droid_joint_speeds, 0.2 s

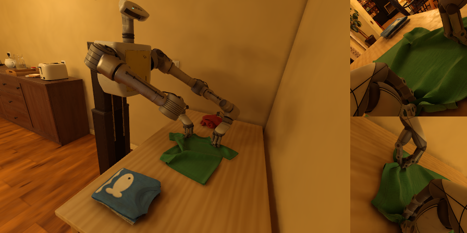R joints 67 -1 -103 102 41 -110 152, 412 141 777, 2 -1 -100, 88 -47 3, 0, tips 18 49 131, 24 63 136, 6 61 135, -11 57 132. L joints 47 39 -53 84 95 -69 -67, 609 138 777, 0 -2 -100, 27 96 -2, 0, tips 19 -49 131, 25 -62 135, 6 -62 135, -11 -56 132. Torso joints 743. Base. Camera 715 -770 1313, -37 84 -39, 90 43 8

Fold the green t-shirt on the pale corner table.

[0.06, 0.11, 0.04, 0.21, -0.04, -0.01, -0.06, 1.00, 0.000, 0.000, 0.000, 0.002, -0.006, -0.003, -0.004, -0.005, -0.002, 0.000, 0.000, 0.000, 0.02, 0.07, 0.02, 0.14, -0.04, 0.03, 0.23, 1.00, 0.000, 0.000, 0.000, 0.000, 0.000, 0.000, 0.000, 0.000, 0.000, 0.000, 0.000, 0.000, 0.000, 0.000, 0.000, 0.00]
